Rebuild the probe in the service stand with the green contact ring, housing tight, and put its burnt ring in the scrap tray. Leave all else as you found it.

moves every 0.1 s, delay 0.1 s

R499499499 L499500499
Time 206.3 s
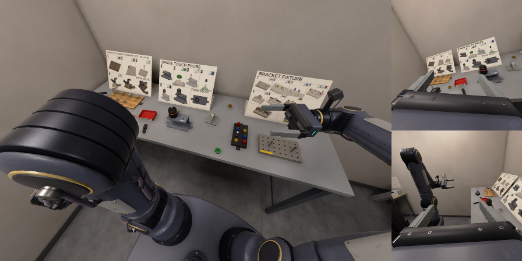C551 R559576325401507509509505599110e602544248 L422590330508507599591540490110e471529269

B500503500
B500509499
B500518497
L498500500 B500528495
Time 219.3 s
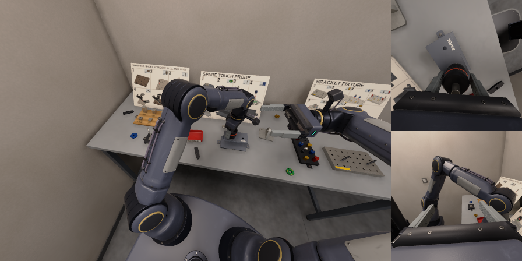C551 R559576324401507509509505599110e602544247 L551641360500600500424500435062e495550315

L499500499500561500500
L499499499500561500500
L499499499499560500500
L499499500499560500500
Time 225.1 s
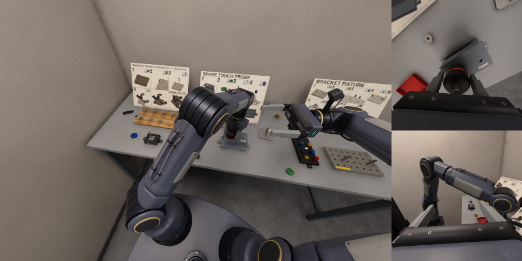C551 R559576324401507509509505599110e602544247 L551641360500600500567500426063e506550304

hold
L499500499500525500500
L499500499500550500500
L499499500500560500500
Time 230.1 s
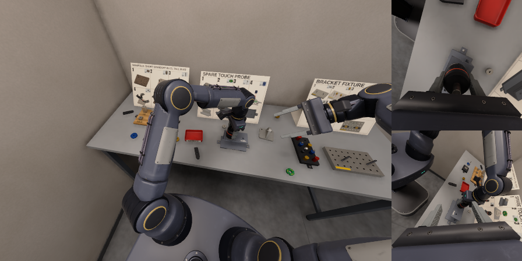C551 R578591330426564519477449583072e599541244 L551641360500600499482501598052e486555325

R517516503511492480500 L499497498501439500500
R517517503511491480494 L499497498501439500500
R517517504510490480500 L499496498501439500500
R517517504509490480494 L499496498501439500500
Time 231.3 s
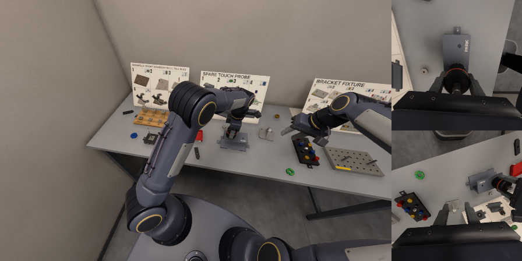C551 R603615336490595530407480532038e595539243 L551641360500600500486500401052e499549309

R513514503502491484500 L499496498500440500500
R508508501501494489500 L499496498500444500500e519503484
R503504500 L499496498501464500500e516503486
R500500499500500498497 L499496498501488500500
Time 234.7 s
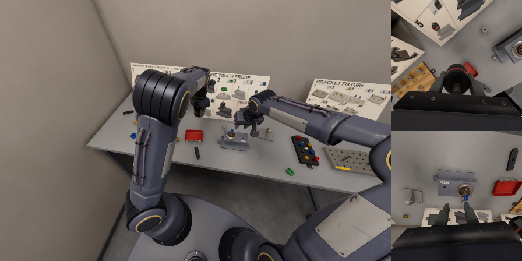C551 R556625358500594534400500498035e585544270 L504624386500598520560516421052e484539303

R492512503 L451499526506503500500
R497513500 L452498526506503500500e475503513
R499509498 L453497525506502500500e476504513
L456498523506502501500
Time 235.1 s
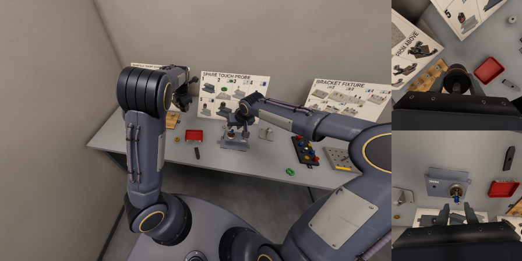C551 R551630360499594534400500496035e583545274 L483623398501596528557523421052e474540308

L465498517505502501500
L477498511504501500500
R500499499 L489498505
hold
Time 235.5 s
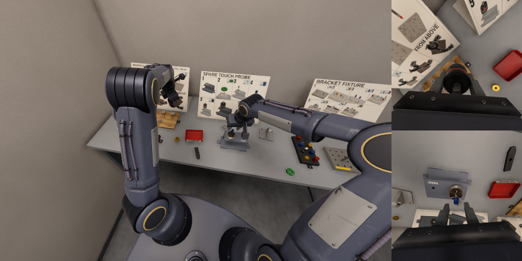C551 R551630360499594534400500496035e583545274 L468623406501594535555529421052e468541311

hold
hold
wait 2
R501499499 L501499498
R502499498 L502499498
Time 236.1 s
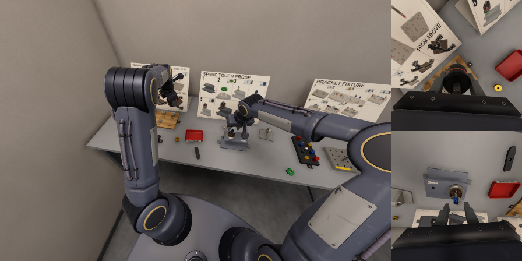C551 R551630360499594534400500496035e583545275 L467623406501593535555529422052e467541312

hold
hold
hold
R500508500500499500496
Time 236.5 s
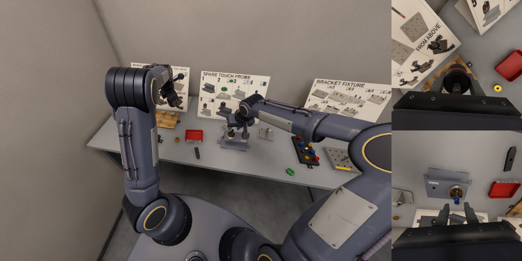C551 R551630360499594534400500496035e583545274 L467623406501594535555529422052e468541311

R500517500500499500493
R501519500
R501516500
R501509499
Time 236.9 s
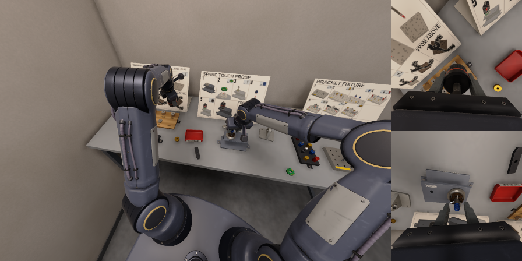C551 R551637361498594534400500495029e583547277 L467623406501594535555529422052e468541311

R500503499500500500472
hold
hold
hold
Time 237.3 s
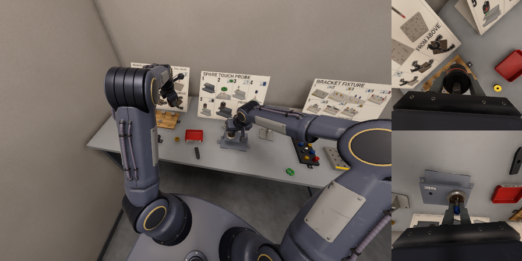C551 R551638361499594534400500495013e582548278 L467623406501594535555529422052e468541311

R500487499
R501474499
R503461498
R508458496
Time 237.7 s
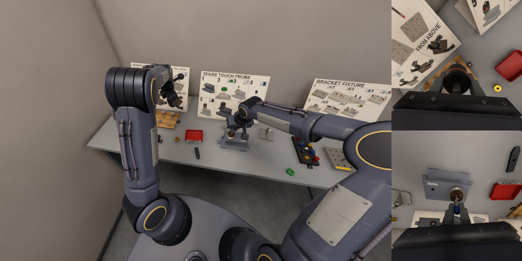C551 R551633361498594534400500495013e583546276 L467623406501594535555529422052e468541311

R524474492
R540495488
R538511489
R525518492
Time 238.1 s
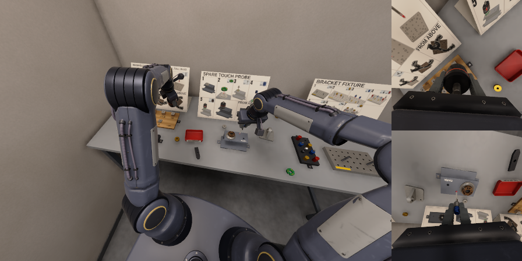C551 R563623358498594534400500495013e587543268 L467623406501594535555529422052e467541312

R512526495
R504532498
R500530499
R500523499
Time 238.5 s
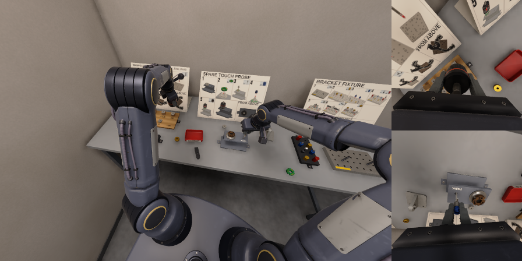C551 R568635356498594534400500495013e590545268 L467623406501594535555529422052e467541312

R500511499
R500504498
hold
hold
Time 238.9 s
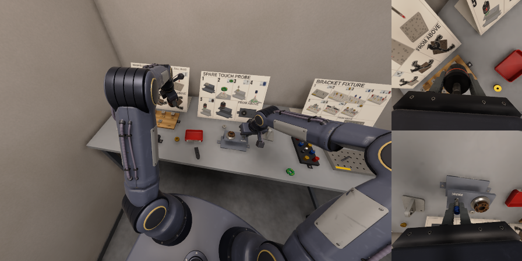C551 R568640356498594534400500495013e590547271 L467623406501594535555529422052e467541311

hold
R500501499
R500503499
R500505499e504504504
R500505499
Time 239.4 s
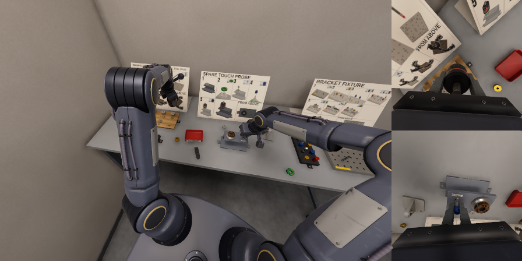C551 R568641356498594534400500495013e590547271 L467623406501594535555529422052e467541311

R500505499
R500504499
R500502499
hold
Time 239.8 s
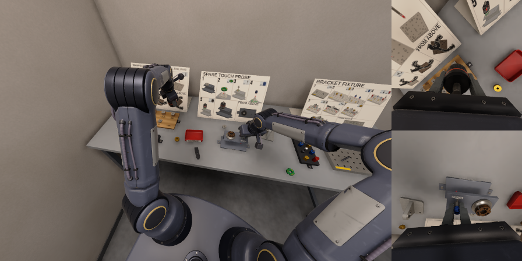C551 R568644356499594534400500495013e591548273 L467623406501594535555529422052e467541311

hold
R500499499501500500510
R500499499501500500509
hold
hold
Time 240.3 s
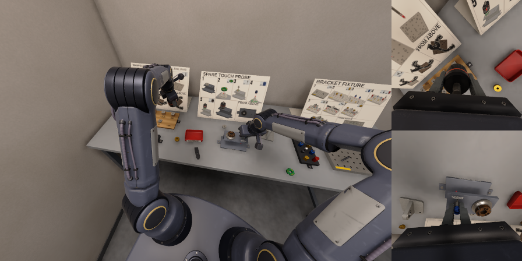C551 R568644356498594534400500495013e591548273 L467623406501594535555529422052e467541312

hold
hold
R500493499500500500511
R500482499
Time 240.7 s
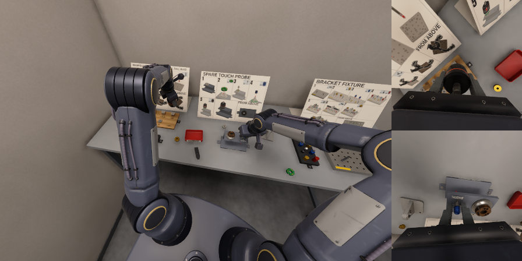C551 R568644356499594534400500495022e591548273 L467623406501594535555529422052e467541312

R493476501500500500523
R481477504
R469485508500500500507
R463495510
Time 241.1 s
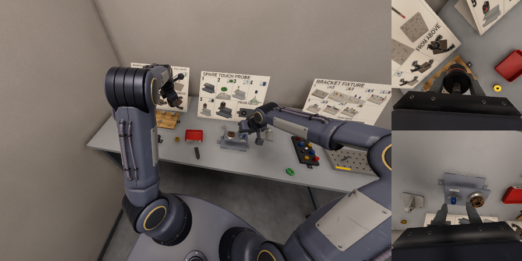C551 R564635358499594534400500495045e589546271 L467623406501593535555529422052e467541312

R468504508
R480511504
R491515501
R498517500
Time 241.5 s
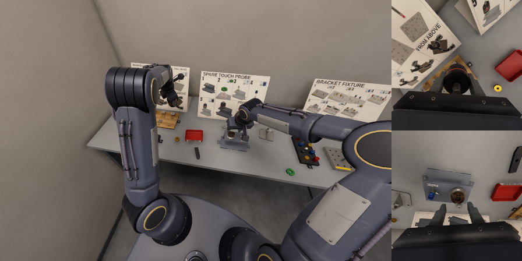C551 R552636361499594534400500495051e583547277 L467623406501594535555529422052e468541311

R500514499500500501474
hold
hold
R500499499
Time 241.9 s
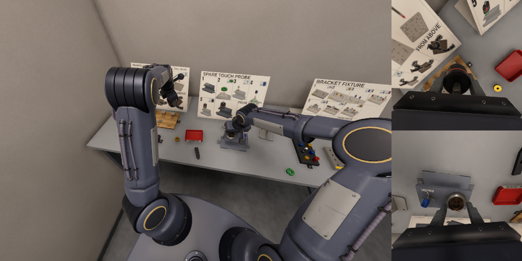C551 R551642361498594534400500495049e582549279 L467623406501594535555529422052e468541311

hold
hold
R499488499
R497476499
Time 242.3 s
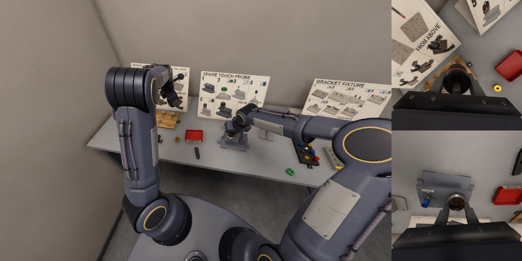C551 R551642361498594534400500495036e582549279 L467623406501594535555529422052e467541311

R485471500501497500500
R472477500501494500500
R459487501501492500500
R448495501501489500500
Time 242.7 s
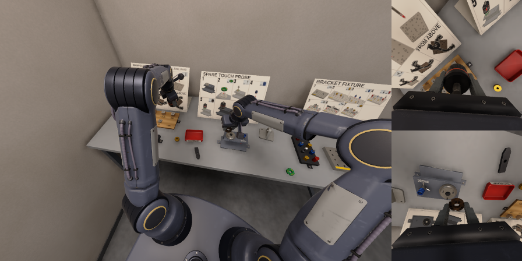C551 R543631362496594535401500489036e580546277 L467623406501593535555529422052e467541312

R444499501501488500500
R443499502502488500500e479509518
R445500502502489501500
R447502503501489501500
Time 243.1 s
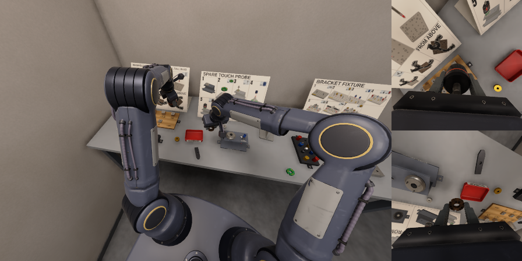C551 R518631363490593535404500472036e571548283 L467623406501594535555529422052e468541311

R457510511501492501500
R467521518501495500500
R481532520
R490537517
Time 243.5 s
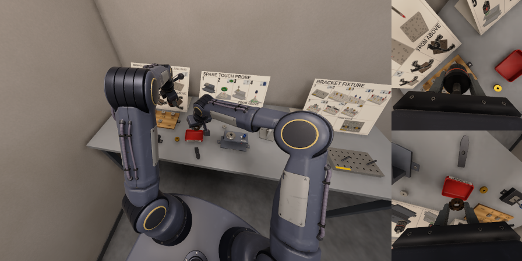C551 R502636368486593534407500463036e561555293 L467623406501593535555529422052e468541311

R497534510501500501500
R500524502
R502513499
hold
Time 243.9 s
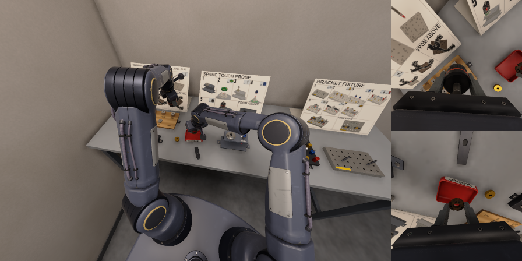C551 R499650372486593535407500462036e556563299 L467623406501594535555529422052e468541311

hold
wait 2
R500507499
R500516499
R500520499
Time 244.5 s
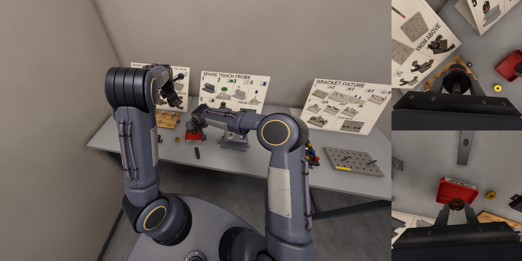C551 R499651373486593535407500462036e556564300 L467623406501594535555529422052e468541311

R501520499
R501516498
R500514498500500500510
R500508499
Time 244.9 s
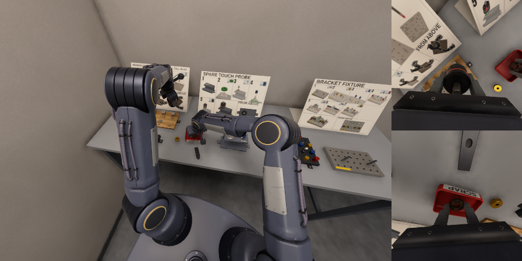C551 R499660373486593535407500462036e554567302 L467623406501594535555529422052e468541311

hold
hold
hold
hold
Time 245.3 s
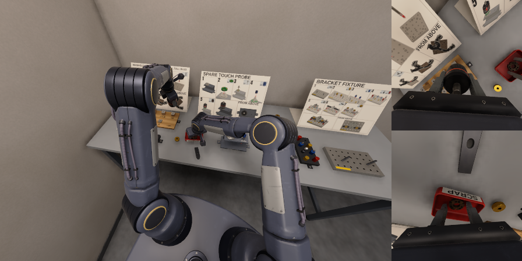C551 R499663373486593535407500462046e554568303 L467623406501594535555529422052e468541311

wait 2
R501487498e506498499
R501474498
R502460497
R502452494
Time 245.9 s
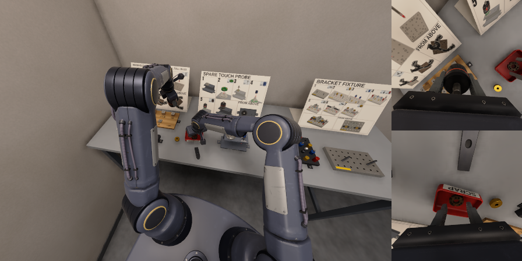C551 R499658372486593535407500462046e555566301 L467623406501594535555529422052e468541311

R506450485
R512455478
R521463475500503500500
R530475476499506500500
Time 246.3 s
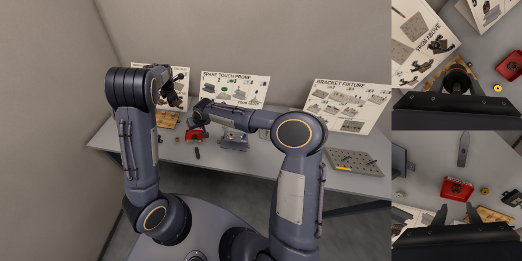C551 R502637367486592535407500462046e561555293 L467623406501594535555529422052e468541311

R542485477499510500500
R549494478499512500503
R551499479499513500500
R553500479499513500500e525488474
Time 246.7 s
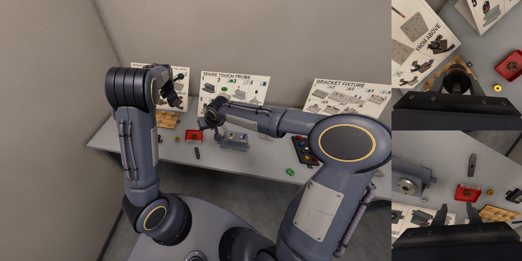C551 R518630358490593536403500475046e570546281 L467623406501594535555529422052e468541312

R554500479499513500500
R554500479499513500500
R552499479499513500500
R551499479499513500500
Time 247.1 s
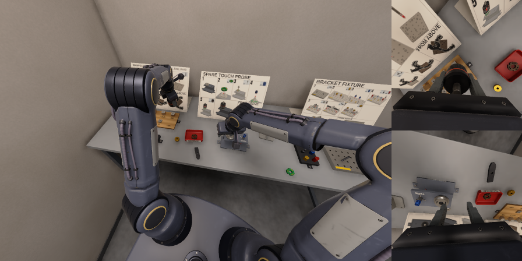C551 R541631349497593536400499494049e580541268 L467623406501594535555529422052e468541312

R552500479499514500503
R553499479499514499500
R553499479499513499500
R554499478499513500503
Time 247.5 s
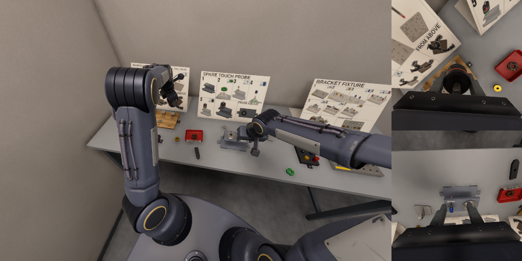C551 R563631341504594535401499514050e585538256 L467623406501594535555529422052e467541312

R553500478499513500500
R552500479499513500500
R551500479499513500500
R552499479499513500500
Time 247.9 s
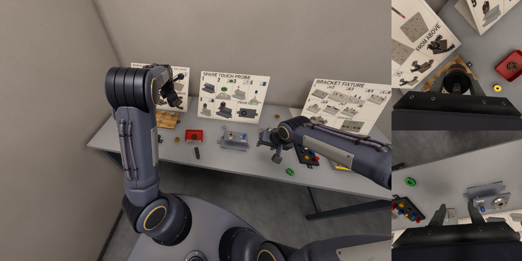C551 R586631332510594533406499533053e589536245 L467623406501594535555529422052e467541312

R553499478499514499503
R551500479499513499500
R548503480500513500500
R543508482500513500500
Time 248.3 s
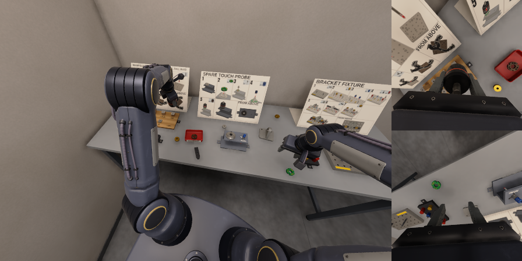C551 R609631323517594529414500551056e590536239 L467623406501594535555529422052e467541312

R534518486499510500500
R524527489499505499500
R514537493500502499500
R506540496
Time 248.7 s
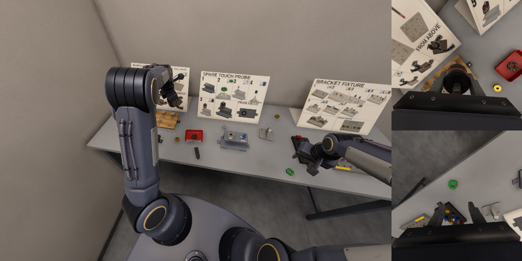C551 R624639317520595525422500563056e593538241 L467623406501593535555529422052e467541312

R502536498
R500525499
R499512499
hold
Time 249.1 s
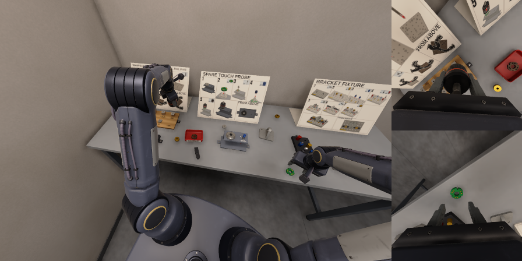C551 R626654316521595525422500563056e597541250 L467623406501594535555529422052e467541312

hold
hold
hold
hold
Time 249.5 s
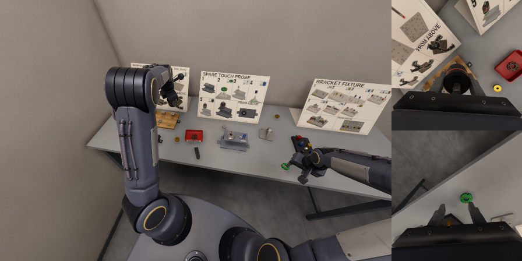C551 R626654316521594525422500563056e597542250 L467623406501593535555529422052e467541312

R497499506500499500500
R494499512500497500500
R493499513500497500500
R495499510500497500500
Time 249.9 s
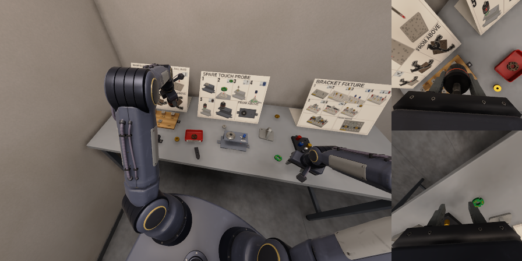C551 R625654318520594526422500562056e597542252 L467623406501593535555529422052e467541312

R497499506e505504502
Re504503500
R500500499
hold
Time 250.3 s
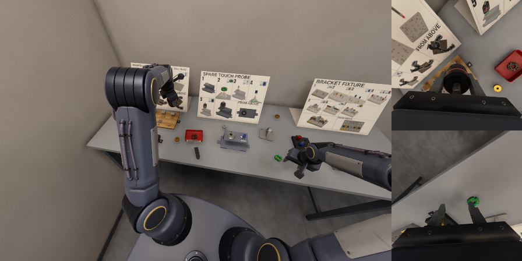C551 R623654322519595526419500559056e598543253 L467623406501594535555529422052e467541312

hold
hold
R496499507501498500500
R493499516501496500500
R490499524501495500500
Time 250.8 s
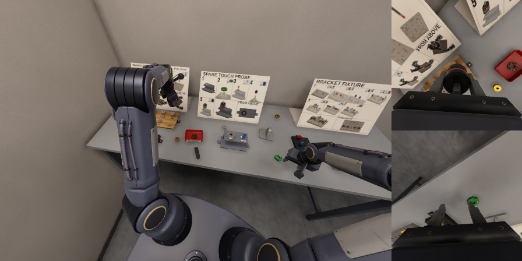C551 R623654323519594527419500558056e598543254 L467623406501593535555529422052e467541312

R488499527501494499500
R489499523501495499500
R492499516500496500500
R496499507500498500500
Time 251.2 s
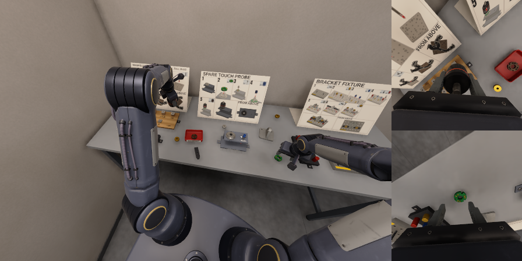C551 R619654333518594529415500552056e598546260 L467623406501593535555529422052e467541312

R499499502
hold
hold
hold
R500502499500497500500
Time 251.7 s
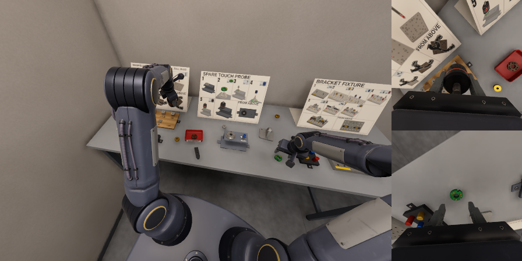C551 R617654336517594529414500550056e598546261 L467623406501594535555529422052e467541312

R500504499500493500500
R500506500501490500500
R500508500501487500500
R500510499500485500500
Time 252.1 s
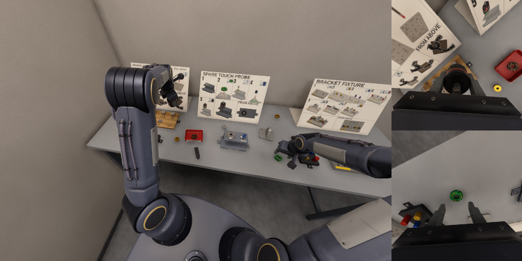C551 R617656336515594531410500543056e601547261 L467623406501594535555529422052e467541312

R500510500500485500497
R499511500500485500500
R499511499500487500495
R499510499500490500500
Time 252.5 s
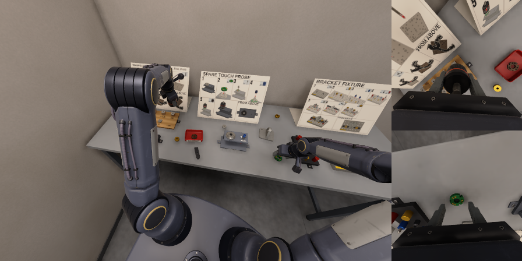C551 R617660337507594533402500522056e607552260 L467623406501594535555529422052e467541312

R499508499500493500475
hold
R500501499
hold
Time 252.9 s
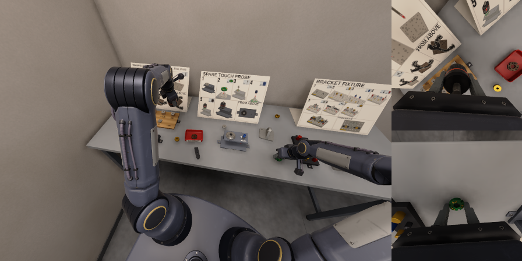C551 R617664336504594534401500511036e610554260 L467623406501593535555529422052e467541312

hold
hold
R500489499
R500476499
R500461500
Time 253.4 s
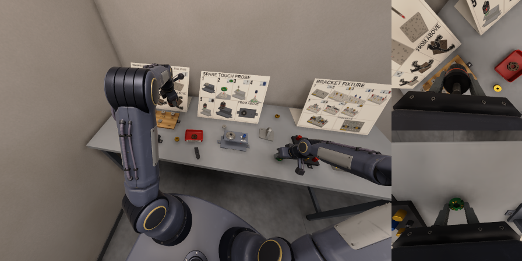C551 R617661336504594534401500511036e610554259 L467623406501594535555529422052e467541312

R499453499
R496450500
R492453502
R484462506500501500500
